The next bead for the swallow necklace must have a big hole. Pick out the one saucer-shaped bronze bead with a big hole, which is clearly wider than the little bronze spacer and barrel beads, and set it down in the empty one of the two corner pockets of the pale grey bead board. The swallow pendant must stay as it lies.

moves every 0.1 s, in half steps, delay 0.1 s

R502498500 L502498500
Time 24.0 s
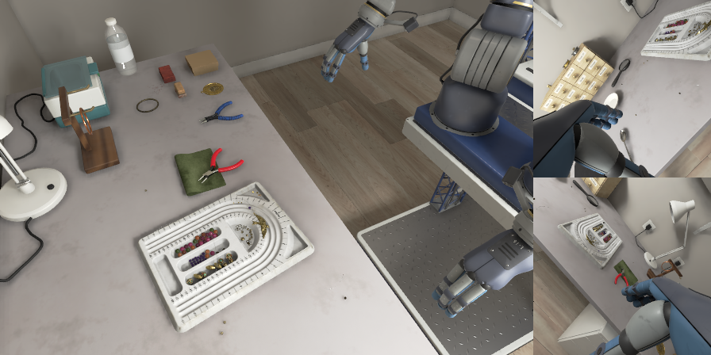C549 R543625445500600500409500460080t513490603i518589604m503590605r489590602e631531467 L569632312500600500591500541081t513510603i518411604m503411605r489410602e631525360

Rm500499500
Ri498500500m500484499r500491501
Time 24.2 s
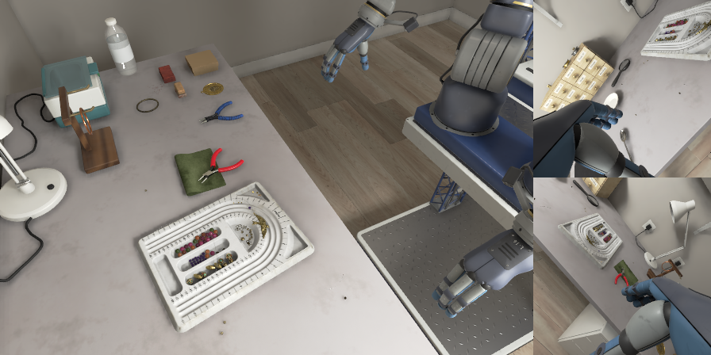C549 R543625445500600500409500459080t513490603i518589604m503589605r489590602e631531467 L569632312500600500591500541081t513510603i518411604m503411605r489410602e631525360

Ri496500500m500463488r500464495
Ri496500500m501452468r502446473
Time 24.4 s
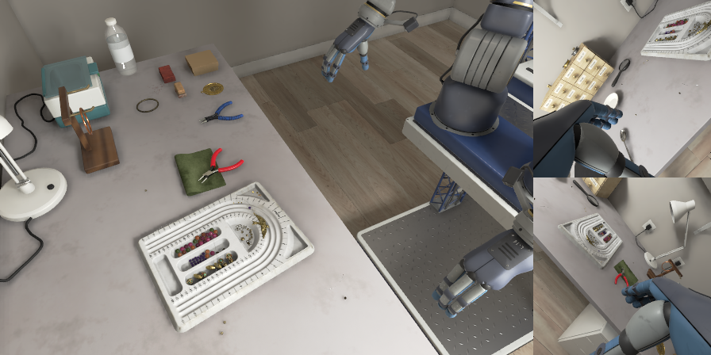C549 R543625445500600500409500460078t513490603i516589604m503573604r489578603e631531467 L569632312500600500591500541081t513510603i518411604m503411605r489410602e631525360

Ri497500500m502463463r502455456
Rm502483472r502479460
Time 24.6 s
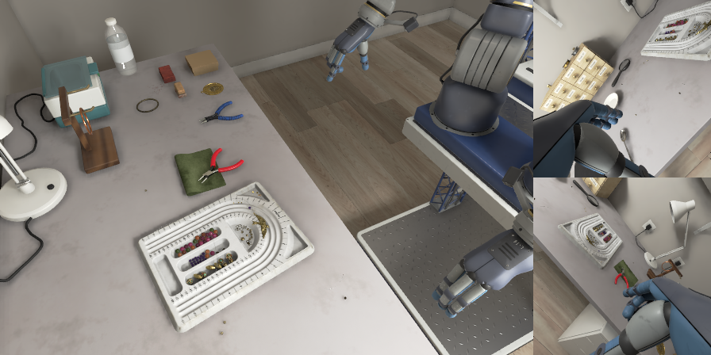C549 R543625445500600500409500460062t513490603i514589604m504541578r491537579e631531467 L569632312500600500591500541081t513510603i518411604m503411605r489410602e631525360

hold
Rm500498494
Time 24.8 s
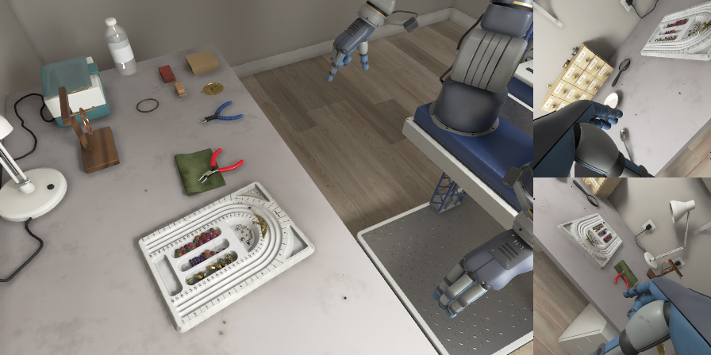C549 R543625445500600500409500460060t513489603i513589604m505537567r491534559e631531467 L569632312500600500591500541081t513510603i518411604m503411605r489410602e631525360

Rm500500496r500500497
hold
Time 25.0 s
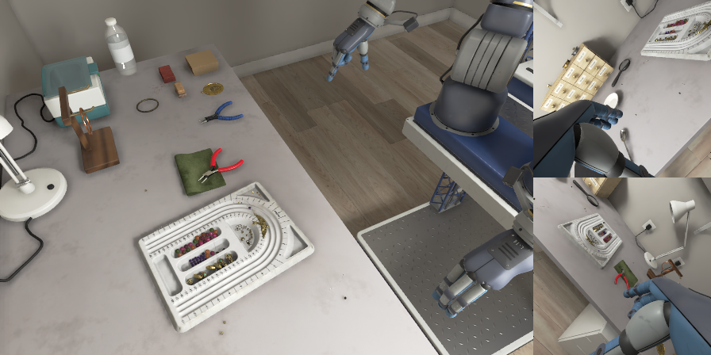C549 R543625445500600500409500460060t513489603i513589604m505536564r491534557e631531467 L569632312500600500591500541081t513510603i518411604m503411605r489410602e631525360

Re497494487
Re495490478
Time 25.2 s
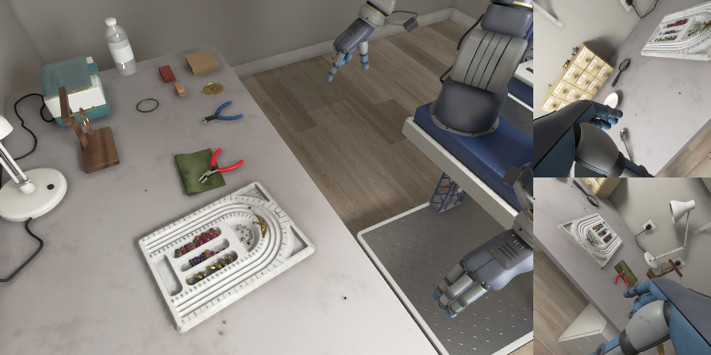C549 R543625445500600500409500460060t513489603i513589604m505537563r491534556e631530466 L569632312500600500591500541081t513510603i518411604m503411605r489410602e631525360

Re495492478
Re495492478
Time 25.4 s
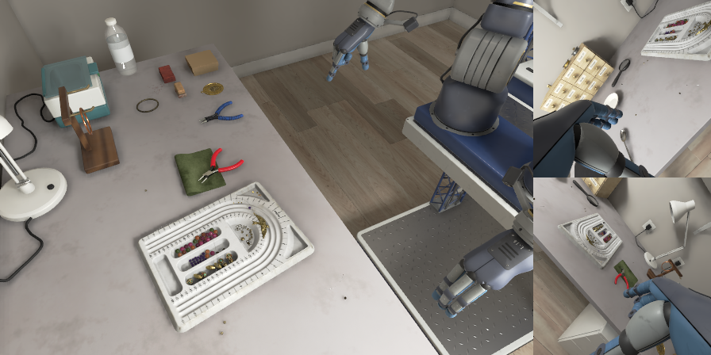C549 R543625445500600500409500460060t513489603i513589604m505537563r491534556e631529464 L569632312500600500591500541081t513510603i518411604m503411605r489410602e631525360

Re495492478
Re495492478
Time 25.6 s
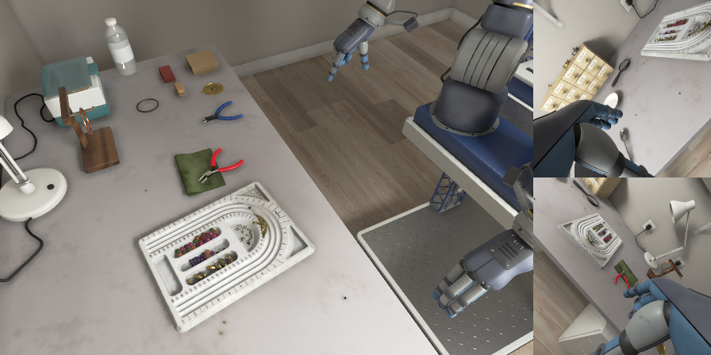C549 R543625445500600500409500460060t513489603i513589604m505537563r491534556e630528461 L569632312500600500591500541081t513510603i518411604m503411605r489410602e631525360

Re494492476
Re494492476
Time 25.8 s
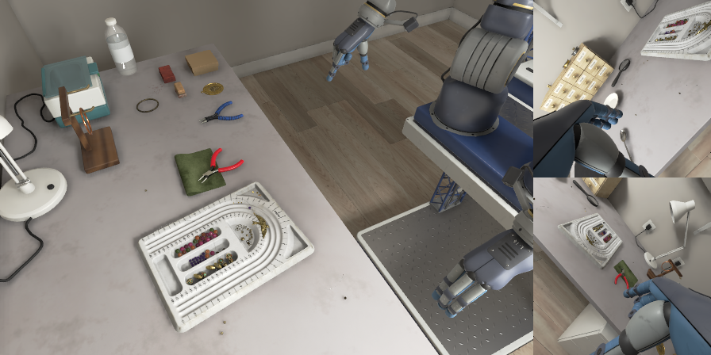C549 R543625445500600500409500460060t513489603i513589604m505537563r491534556e629528459 L569632312500600500591500541081t513510603i518411604m503411605r489410602e631525360

Re494494476
Re492494473
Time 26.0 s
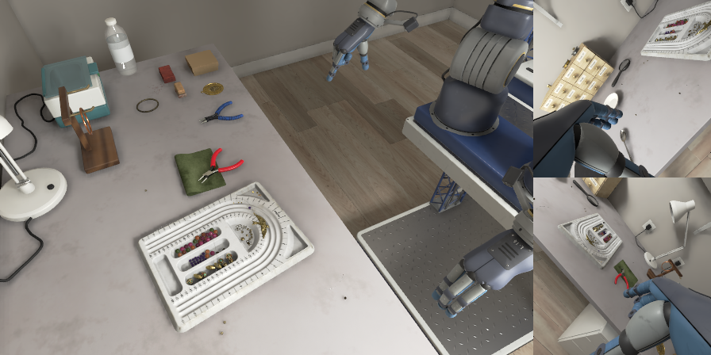C549 R543625445500600500409500460060t513489603i513589604m505537563r491534556e629527456 L569632312500600500591500541081t513510603i518411604m503411605r489410602e631525360

Re493492471
Re491492471
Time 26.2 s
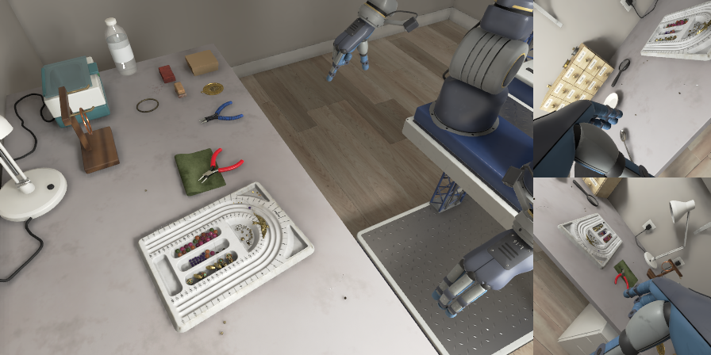C549 R543625445500600500409500460060t513489603i513589604m505537563r491534556e628526453 L569632312500600500591500541081t513510603i518411604m503411605r489410602e631525360

Re490494473
Re490494473
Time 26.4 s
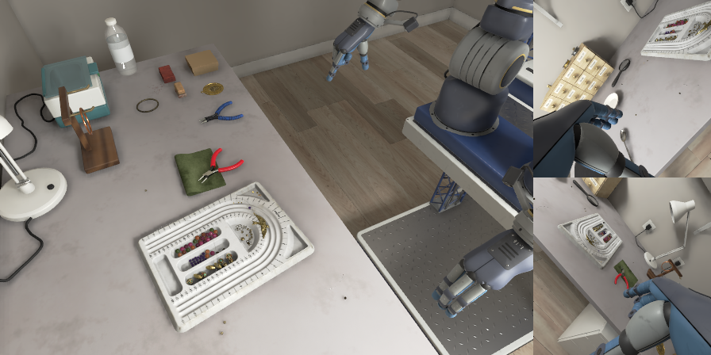C549 R543625445500600500409500460060t513489603i513589604m505537563r491534556e627525450 L569632312500600500591500541081t513510603i518411604m503411605r489410602e631525360

Re490494473
Re490496473
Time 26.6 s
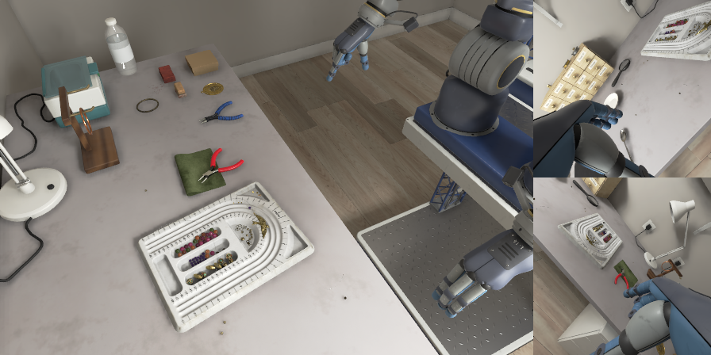C549 R543625445500600500409500460060t513489603i513589604m505537563r491534556e626525447 L569632312500600500591500541081t513510603i518411604m503411605r489410602e631525360

Re492496475
Re491498477
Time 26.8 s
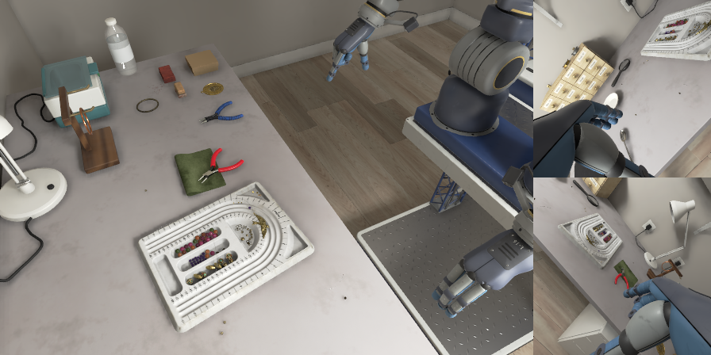C549 R543625445500600500409500460060t513489603i513589604m505537563r491534556e625524444 L569632312500600500591500541081t513510603i518411604m503411605r489410602e631525360

Re491498479
Re493498480
